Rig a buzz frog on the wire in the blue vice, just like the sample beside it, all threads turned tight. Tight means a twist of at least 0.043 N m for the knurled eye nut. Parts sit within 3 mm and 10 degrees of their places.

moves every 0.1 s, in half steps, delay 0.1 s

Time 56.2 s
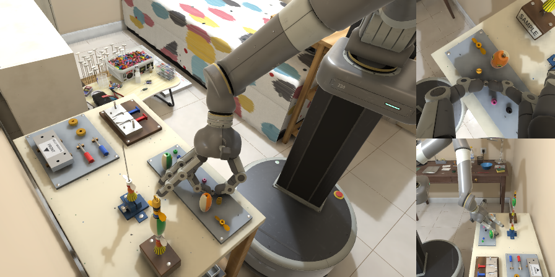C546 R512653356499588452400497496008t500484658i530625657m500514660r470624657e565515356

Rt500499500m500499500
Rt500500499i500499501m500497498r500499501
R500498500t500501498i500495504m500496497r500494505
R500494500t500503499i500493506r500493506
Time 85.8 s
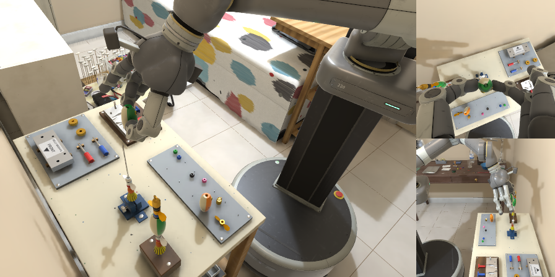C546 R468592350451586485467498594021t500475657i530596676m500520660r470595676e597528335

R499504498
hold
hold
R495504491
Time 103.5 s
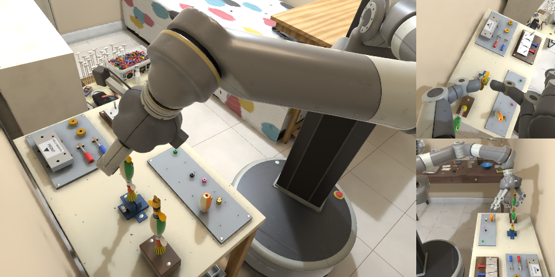C546 R467603344457587524544496590017t500479658i530622659m500519661r470623659e595551330

R551534527500468500500e564488496
R545542536500466500500r500503497e551480500
R540544539499466498500e539470504
R540544539499466498500
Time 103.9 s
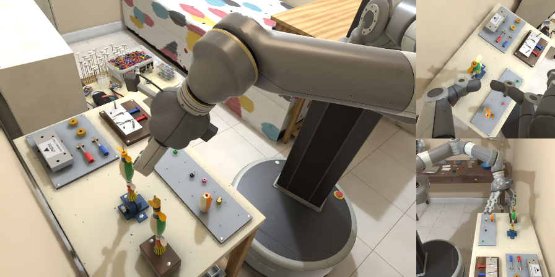C546 R477609349453587514523497597017t500479658i530624657m500519661r470622660e608547329

R540544537500466500500
R538544538502466499500
R538546540502466499500
R538546540499464498500e492474507
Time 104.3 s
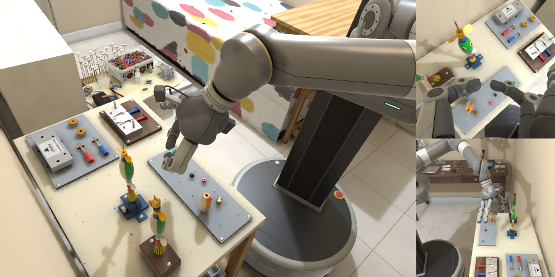C546 R486619357451587501496497600017t500479658i530624657m500519661r470622659e613539331

R540546539499464498500e483482506
R538550538500466500500
R533566531502470499500
R525580523501476497500
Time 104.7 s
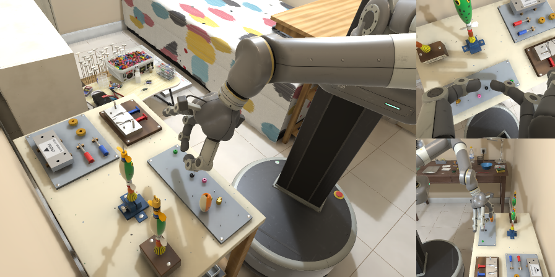C546 R495630366453587488470497595017t500479658i530624657m500519661r470622659e610535332

R513572515499486498500
R504552507
R503532501500500500500
R502516499
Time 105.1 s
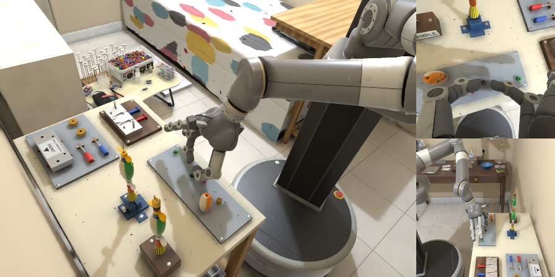C546 R498645369455588483459497591017t500479658i530624657m500519661r470622659e603543330

hold
R500500500
hold
hold
R500508500
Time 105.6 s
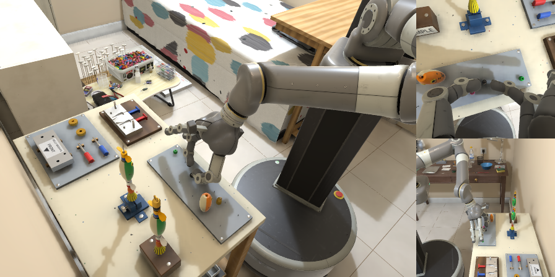C546 R499648369455588483459497591017t500479658i530624657m500519661r470622659e603545330

R500518500
R500522500
R500520500t500504500m500495500r500503497
R500516500t500505500m500494500
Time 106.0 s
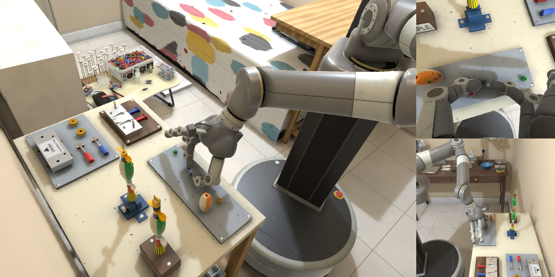C546 R499651369455588483459497591017t500479658i530624657m500519661r470622659e603548329

R500510500t500505500
Rt500504500m500494500r500503497
R500500500t500503500m500494499
Rt500499499m500498498
